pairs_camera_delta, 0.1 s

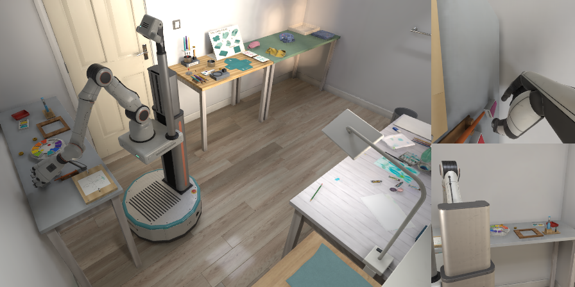R -966 202 1565, -69 32 65, -41 56 -72, 34, tips 22 28 177, 21 105 178, 9 62 105, -14 57 93, -31 55 84. Base. Camera 1196, 0 -77 -64

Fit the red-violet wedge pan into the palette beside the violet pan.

position x=+0 y=+15 z=+10 rotation rx=+0.1 ry=-0.7 rz=+0.0 grip=-13 thumb thumb_x=+0 thumb_y=+9 thumb_z=+0 index index_x=+0 index_y=-12 index_z=+0 middle middle_x=+0 middle_y=+0 middle_z=+0 ring ring_x=+0 ring_y=+0 ring_z=+0 little little_x=+1 little_y=+0 little_z=+0 | base forward=+0 left=+0 turn_left=+0.0
